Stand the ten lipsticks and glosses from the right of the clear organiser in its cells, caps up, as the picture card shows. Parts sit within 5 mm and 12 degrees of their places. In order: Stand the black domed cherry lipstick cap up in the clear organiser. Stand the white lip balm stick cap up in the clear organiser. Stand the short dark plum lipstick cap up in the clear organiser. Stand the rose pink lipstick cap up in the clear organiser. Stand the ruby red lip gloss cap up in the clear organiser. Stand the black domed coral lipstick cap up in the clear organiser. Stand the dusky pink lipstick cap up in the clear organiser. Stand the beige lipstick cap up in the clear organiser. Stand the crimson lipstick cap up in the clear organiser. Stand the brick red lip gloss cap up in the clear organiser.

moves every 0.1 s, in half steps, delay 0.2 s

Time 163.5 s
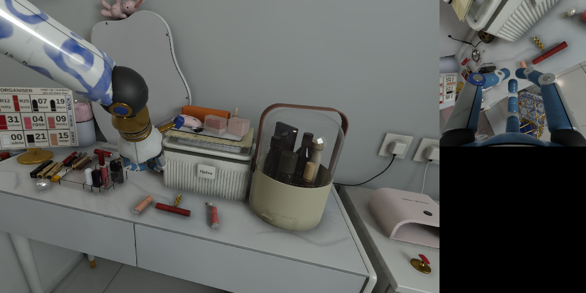C523 R471568371496574567506567426011t500486646i512507646m489507646e412482290

R579558512
R557552515503502500500
R536536513
R518518508
hold
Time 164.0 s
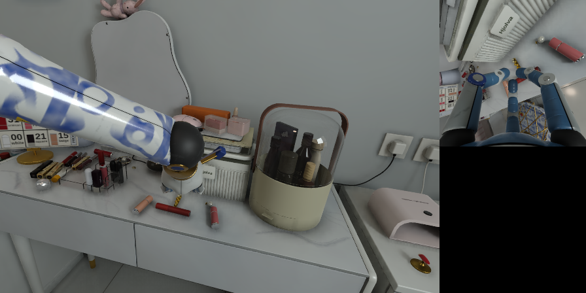C523 R487579373495570571504571430013t500485647i513507646m487508646e423503296

hold
hold
B500499500
B503491501
B509477503
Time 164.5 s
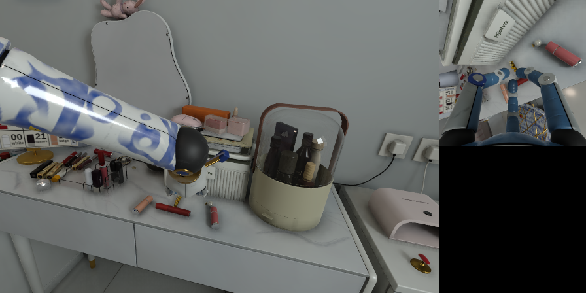C523 R488580373496571571504571429013t500485647i513507646m487508646e424504296

B513465505
B514460505
B513463505
B510474503
B505488501
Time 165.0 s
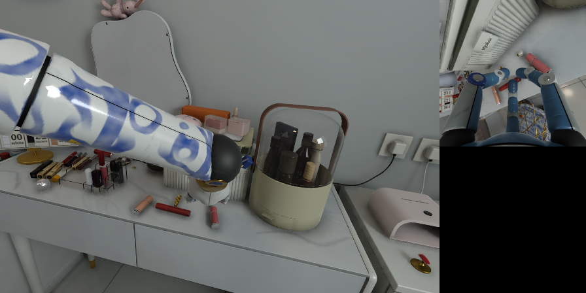C523 R504580366495571571505571430013t500485647i513507646m487508646e440503288

hold
hold
hold
R503512500
R504524499
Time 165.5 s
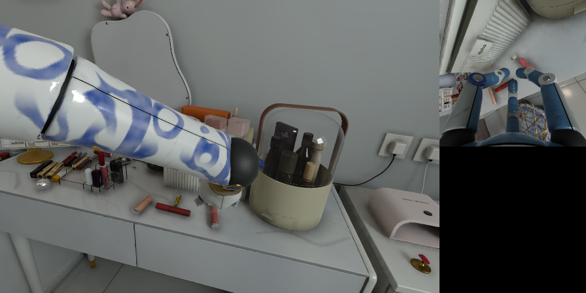C523 R506580366495571571505571430013t500485647i513507646m487508646e443503287

R506530497
R504528496
R501516499
R500506500
hold
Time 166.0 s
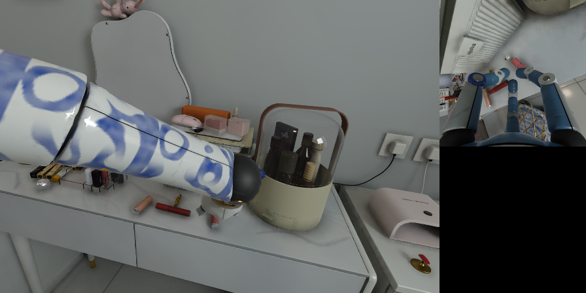C523 R507587365495571571505571430013t500485647i513507646m487508646e444508288

hold
R501504504
R500510511
R496518520
R496524525
R498530527
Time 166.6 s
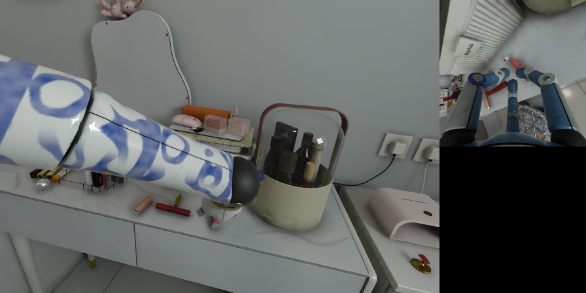C523 R507588367495571571505571430013t500485647i513507646m487508646e445510289

R499532525
R498528518
R497524511
R498516504
R501512501
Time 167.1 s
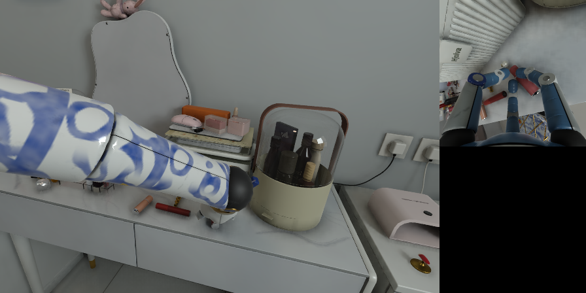C523 R506596373494571571505571430014t500485647i514507647m487507646e447515294

hold
Ri498503500
Rm502503501
Ri497504501m503504501
hold
R499504496i497505501m504505500
R499504487
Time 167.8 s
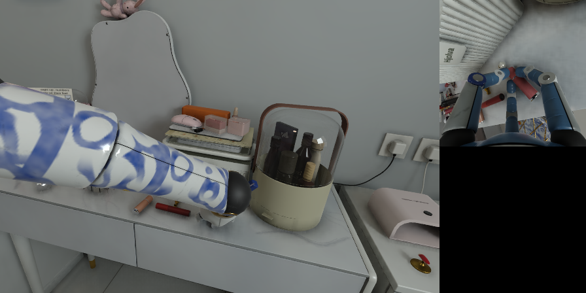C523 R506598373495571571505571430015t500485647i514506647m485506647e447516294

R501504472i496505500
R503502456i495506499m505505499
R504502448m505506499
R504504448
R502504458i495505499m506505499
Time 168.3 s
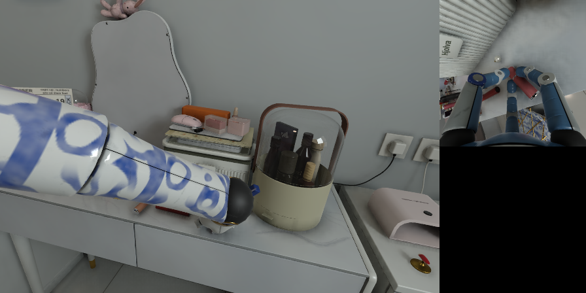C523 R507597364495570571505571430015t500485647i515507647m485507647e446515289

R501504472i494505499
R501504486
Rt500497500i496506499m504506499
Rt500492500i501509498m499509498
Ri502510498m498510498
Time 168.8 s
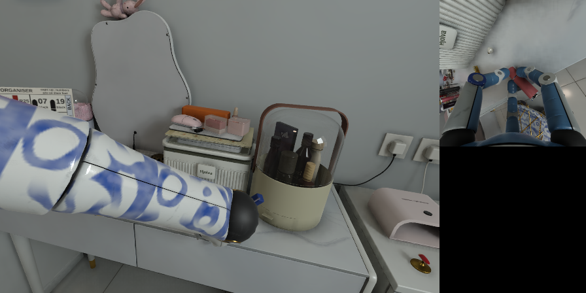C523 R507597359495570571505571430017t500484647i515508647m485508647e445515285

Ri502510499m498509499
Ri502506499m498505499
Ri502504500m498504500
Ri502504501
R500496497i502503502m498503502
R500486497m498502502
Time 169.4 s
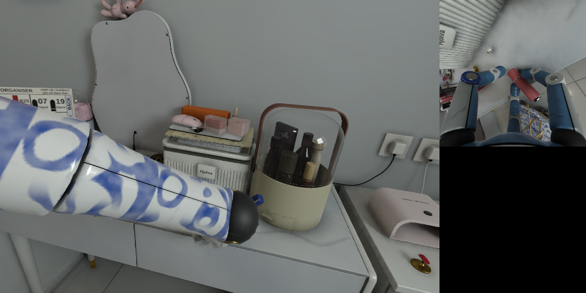C523 R507598359495571571505571430030t500477647i517515645m483515645e445515285

R502474496501500499500i502501502m497499502e495490486
R502466493506496495500i501495501m499495501e494492479
R501464480517490489500i501494500m500494500
R501470466529484484500
R503490453542478475500
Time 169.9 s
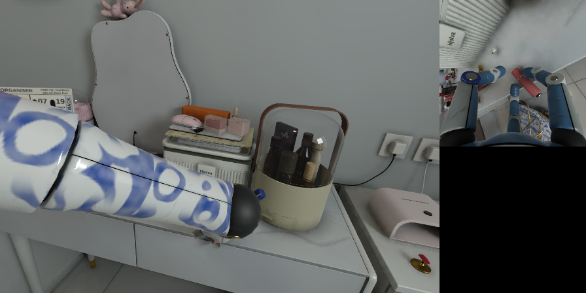C523 R507592358495568573509573432032t500477647i520515647m480515647e444513280

R505512446549476468500
R505536444551480464500
R505552449548484467500
R503548462536488475500
R501534477523494484500
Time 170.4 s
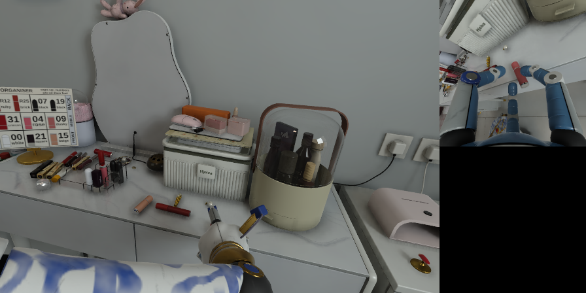C523 R509595343494532594544586474030t500477647i520512647m480511647e440541269

R499518490512498492500
hold
hold
hold
R500502506500498500500
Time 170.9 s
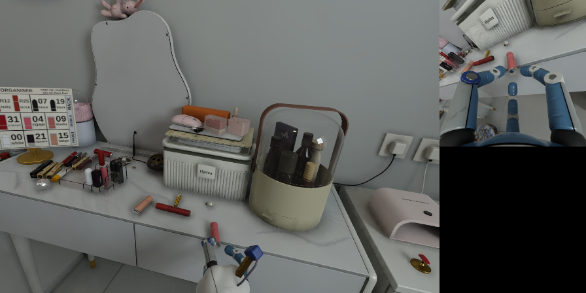C523 R509599340493523597551584484030t500477647i520512647m480511647e440550272

R500502511
R499504520500498500500
R499504523500496500500
R498504521
R499502514t500503500i498498500m502499500
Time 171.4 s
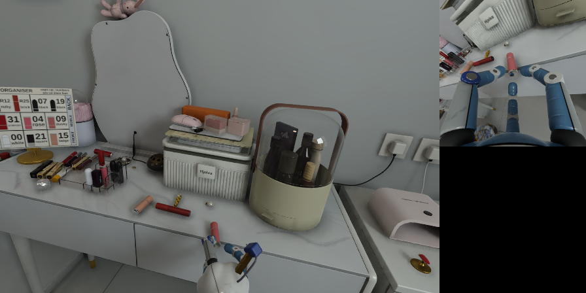C523 R508600344491523597552584485030t500477647i520512647m480511647e441551276

R498500507t500505500i496497500m504497500
Rt500505500
R500500500t500505500i496498500m504497500
Rt500505500i495498500m505498500
Rt500505500i495498500m505498500
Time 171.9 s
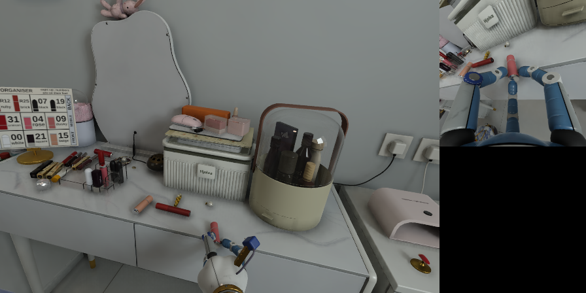C523 R508600346491523597552584485020t500482647i517509647m484509647e441551277

Rt500505500i499500500m501500500
Rt500501499i497498498m503499498
Rt500504497i493496496m507496496
Ri492495496m508496496
Ri493496497
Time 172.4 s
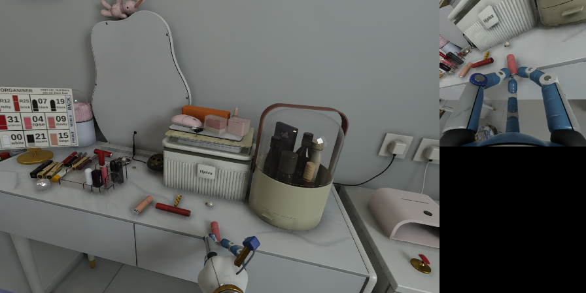C523 R508600346491523597552584485016t500486647i515509647m485508647e441551277

R501492499497500500500
R499482499494500500500
R494470500489500500500
R486458505480500499500
R467448520472500499500e488396443
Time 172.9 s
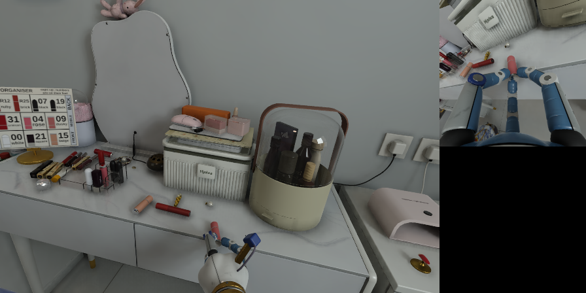C523 R508597346491527596552584481015t500486646i515508647m486507646e441546273

R445442535466500499500
R426440547460500498500
R417442555455500498500
R414442557455500498500
R414442557455500498500e469344570
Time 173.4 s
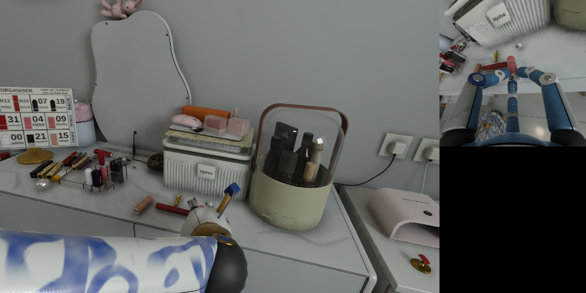C523 R494584354492554584553574458015t500486646i515508647m486507646e437509265

R416442559455502498500
R415444562456502500500
R414456563453500500500
R410468564452500498500
R408480566452502498500e435440633
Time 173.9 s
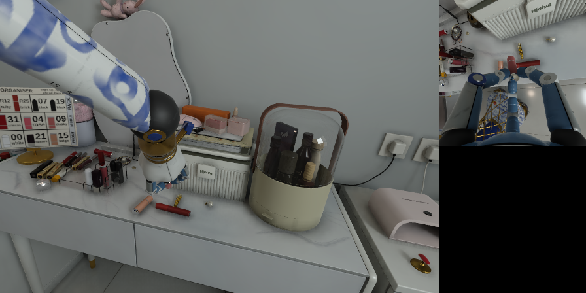C523 R468569372495587550553545428015t500486646i515508647m486507646e424470293

R407490570449502498500e442466629
R405496571448502496500e452488625
R407498570448502496500
R410498567451502497500
R417500563455500495500
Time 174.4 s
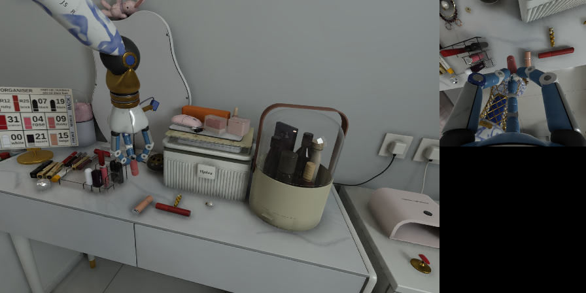C523 R442567389498600505551506414015t500486646i515508647m486507646e408461326

R436502548465500497500
R461502531477502499500
R482500513489500500500
R494500503t500504499i492498497m506498498
hold
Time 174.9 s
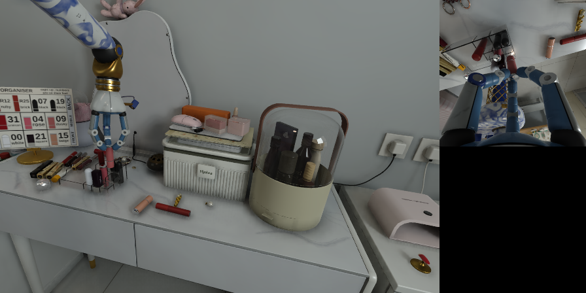C523 R427567400500597478550481416015t500486646i515508647m486507646e404468345

R500500500
hold
hold
R503500500500502500500
R503500500503504500500i493496497m507497497
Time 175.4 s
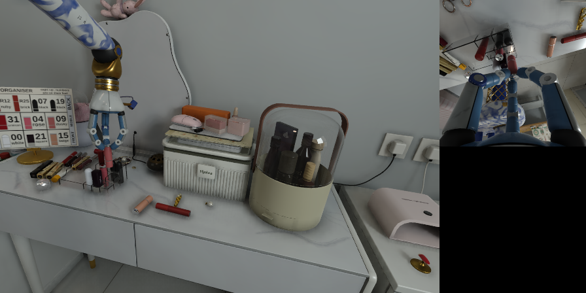C523 R427567400500597478551481416015t500486647i514509647m486508647e404468345

R501502501506504500500
R503504500506504500500
R503510500503504500500
R501514501
R500514500501502501500
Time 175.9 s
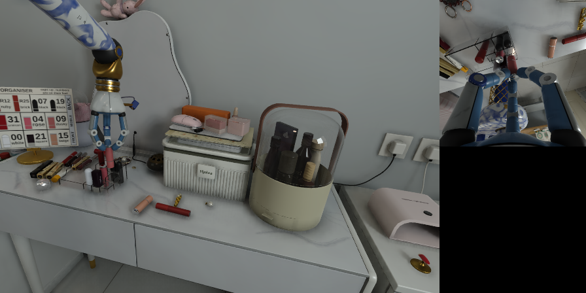C523 R427568400499598481547484413015t500486647i514509647m486508647e404468344

R500512500
R500506500
R500502500
hold
Rm508498497
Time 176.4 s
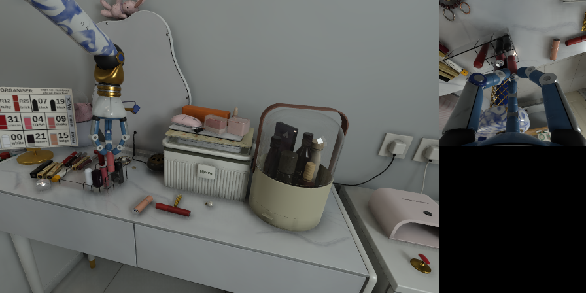C523 R427571400498598481547484413015t500486647i514509647m486508647e405469345

hold
R500502500
R499506499
R499512499
R499520499500500497500e508508503
R500528500
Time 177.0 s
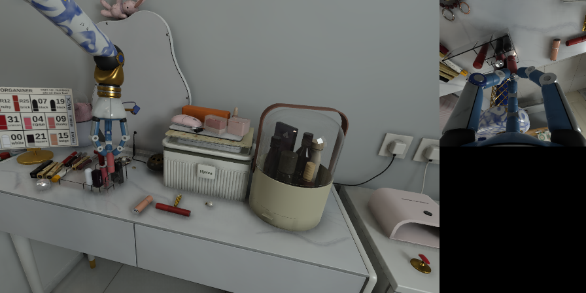C523 R427572400498598481547484413015t500486647i515509647m486508647e405470345

R500534500
R500536497503500503500
R502534496506500503500
R505526493508500503500
R503518492510500505500
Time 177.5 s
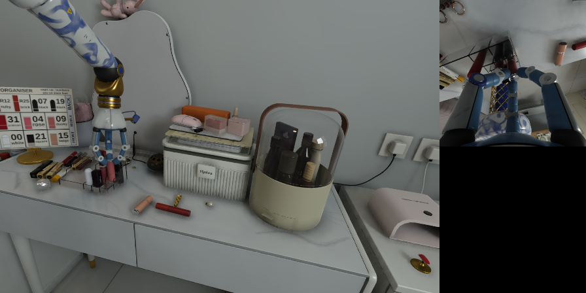C523 R427581400498598482547485413015t500486647i515509647m486508647e408473347

R502512493507500505500
R502508496506500503500
hold
hold
hold
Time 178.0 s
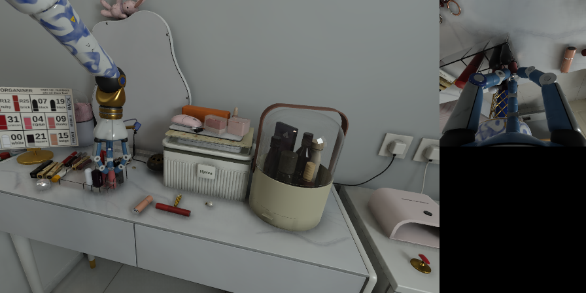C523 R428585398495599489547492412015t500486647i515509647m486508647e410473345

Rt500503499i495497498m505498498
Rt500501499i498499499m502499499
Rt500499500i501500500m499500500
Rt500499500i501501500m499501500
Rt500498500i501501500m498501500
Rt500497500i502501500m498502500
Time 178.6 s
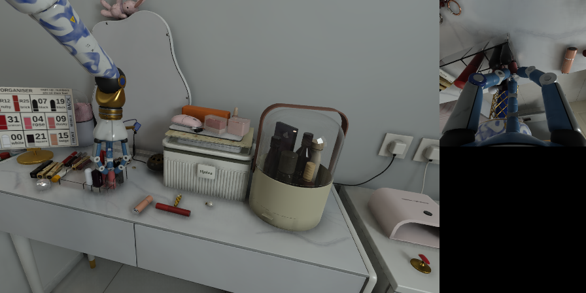C523 R428585398495599489547493412017t500485647i516509647m485508647e410473345

Ri502501500
Rt500497500i501500500m499501500
Ri499500500
R500494500m501500500
R501484499
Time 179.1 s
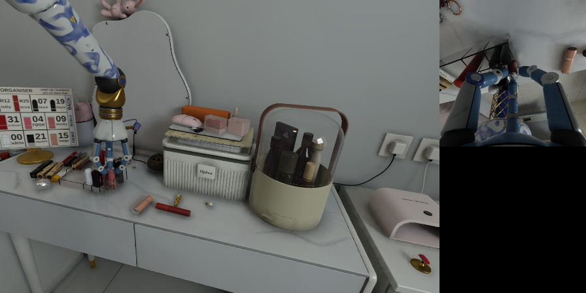C523 R428585398495599489547493412023t500481647i518510647m483510647e410473345

R506468495503502500500
R513458488509508498500
R532460467520520492500
R553472446532534487500t500503500i496498500m503498500
R572484428544544486500t500503499i496497498m504497498
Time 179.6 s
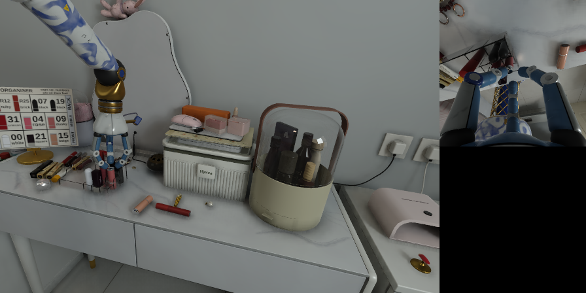C523 R432577395498600497540498408022t500481647i517510647m484510647e408466337

R584496420553550489500t500505498i493496497m507496497e506466388
R585506419558550495500t500501500i498499499m501499499
R585514419561548498500t500503499i496497498m504498498
R584520420559546502500t500500501i502501501m498501501
R578522425556540505500t500501500i499499500m501499500
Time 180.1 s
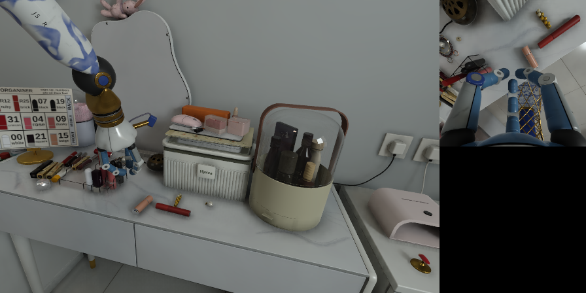C523 R452576377512592538502538408011t500485646i511507645m489507645e413460305

R560514444545528505500t500502499i497498499m503498499
R541508465532518503500t500500501i502501501m498501501
R520506487517508501500
hold
R499500501501500501500t500499500
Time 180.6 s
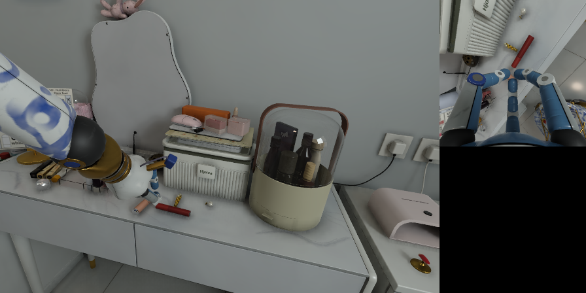C523 R469579362524571566476570433009t500486646i510506645m489506645e425480269

hold
hold
B500501500
B499507501
B497518502
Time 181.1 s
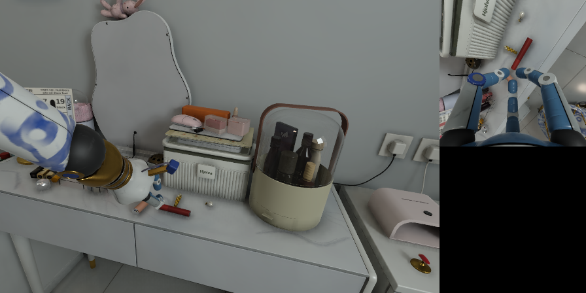C523 R469579362524571566476571433014t500485647i513507646m487508646e425481268

B495529502
B494533502
B494531502
B495523502
B498512501
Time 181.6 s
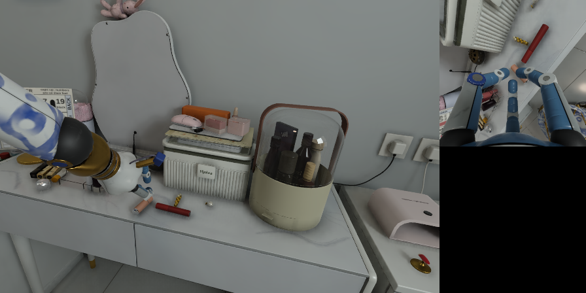C523 R457579373524571567476571433014t500485647i513507646m487508646e413481278

hold
hold
hold
R500512500
R504526502
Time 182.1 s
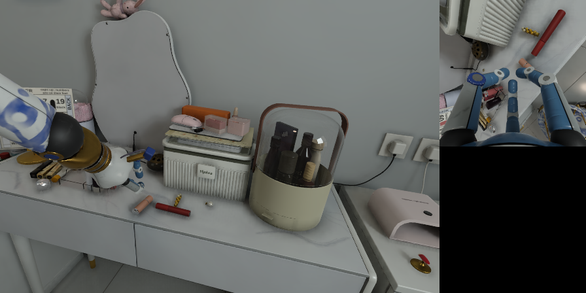C523 R454579375524571567477571433014t500485647i513507646m487508646e411481280

R506528500
R503526500500502500500
R501516499
hold
hold
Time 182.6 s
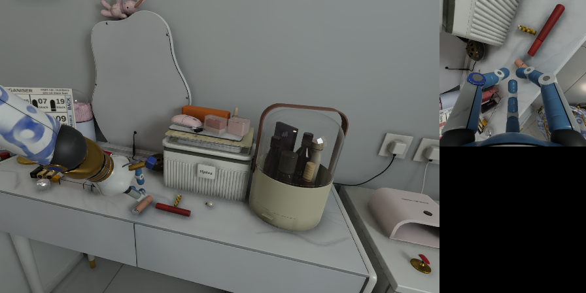C523 R455586375524571567476571434014t500485647i513507646m487508646e415486280

hold
R503506506
R504516513
R508528520500502500500
R509536524
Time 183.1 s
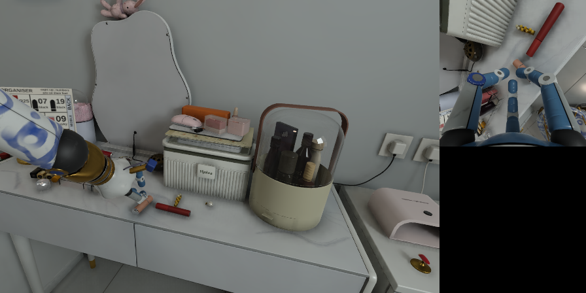C523 R456588376524571566476571433014t500485647i513507646m487508646e416487281

R508536520500502500500
R505534514
R502524509
R500514503
hold
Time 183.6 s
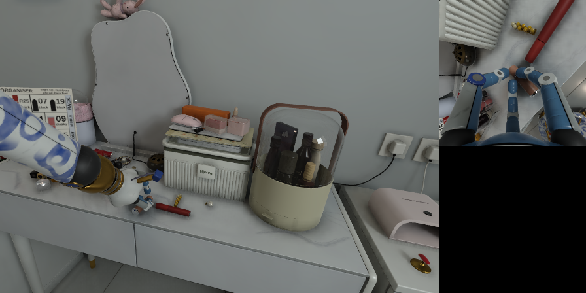C523 R458597381525571566475571434014t500485647i514506646m486507646e422495286

R500504500
Ri498503501m501502501
Rm502502501
Ri498504501
Ri497504500
R499504501m503503500
Ri497505500
R500504500
Ri496506500
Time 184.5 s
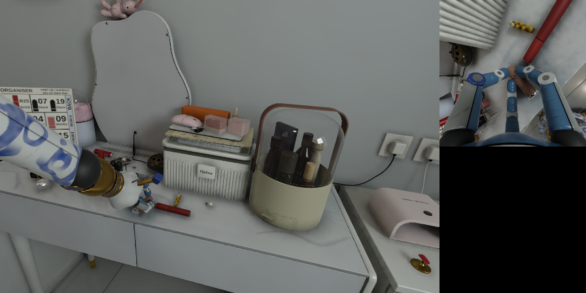C523 R458598380525571566475571434014t500485647i515506647m486506647e422496286

Rm503504499
Rm504504499
Ri495506499
Ri495507499m504505499
R499504499
R496504493i495507500m505505500
R491502481i494507500m505505500
R488502470
R486502464i494506499
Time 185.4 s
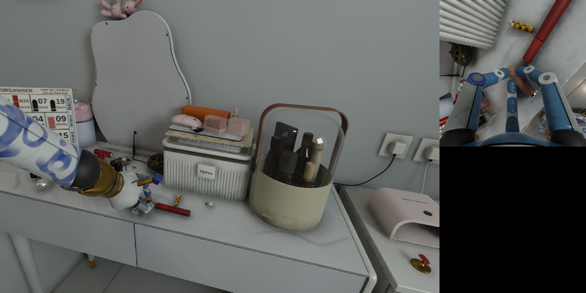C523 R457598379525571566475571434015t500485647i514507647m486507647e422496284

R485504463
R488504470i493505499m506504499
R492504480
R496504490i493505499m507505499
Rt500497500i496507499m505507499
